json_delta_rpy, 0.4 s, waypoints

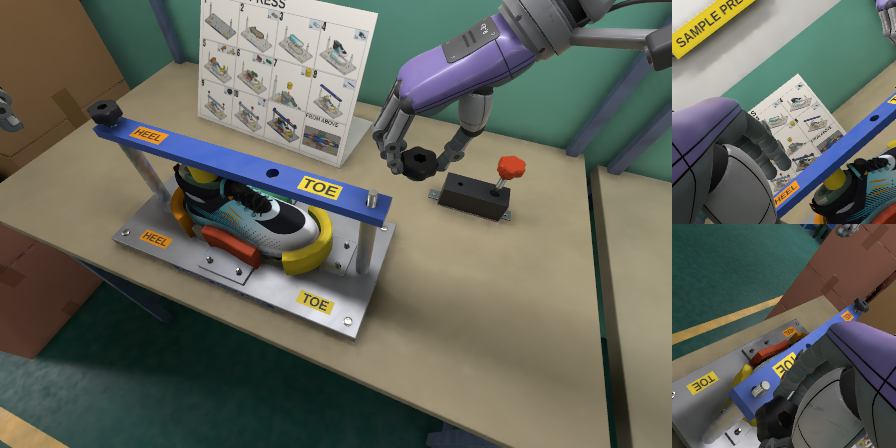R 420 -93 254, 2 2 -100, 1 100 2, 33, tips 15 22 124, 21 70 126, 4 70 126, -12 64 122. L 369 309 318, 28 -19 -94, -77 54 -34, 50, tips 15 -14 124, 21 -79 125, 4 -80 125, -12 -80 122. Base. Head 0 54. Camera 163 0 492, 58 0 -81, 0 -100 0

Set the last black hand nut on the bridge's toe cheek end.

{"right": {"position": {"x": -15.3, "y": 49.3, "z": -0.6}, "rotation": {"roll": 0.5, "pitch": 0.0, "yaw": 3.5}, "grip": 0.19, "thumb": {"thumb_x": 1.8, "thumb_y": 26.4, "thumb_z": -7.9}, "index": {"index_x": -0.9, "index_y": -16.3, "index_z": -4.2}, "middle": {"middle_x": 0.7, "middle_y": -10.3, "middle_z": -3.2}, "ring": {"ring_x": 0.0, "ring_y": 0.5, "ring_z": 0.0}}, "left": {"position": {"x": 0.5, "y": -0.2, "z": -0.5}, "thumb": {"thumb_x": 0.1, "thumb_y": 0.6, "thumb_z": 0.0}, "middle": {"middle_x": 0.0, "middle_y": -0.2, "middle_z": -0.1}, "ring": {"ring_x": 0.0, "ring_y": 0.4, "ring_z": 0.0}}, "base": {"forward": 0.0, "left": 0.1, "turn_left": 0.0}}
